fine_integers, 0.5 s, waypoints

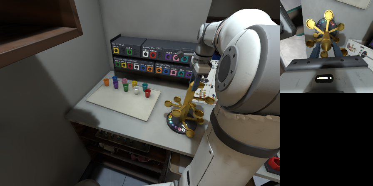R 461 -160 276, 0 0 -100, 98 -20 0, 42. Base. Head -6 39. Camera 9 141 621, 77 -8 -63, -11 -99 0
46052,-16029,27627,24327,19868,-9,4181,0,0,0,-1085,6849

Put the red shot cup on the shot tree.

49560,-12764,31362,22457,20282,-1697,5381,-11,-1,-2,-1155,6852
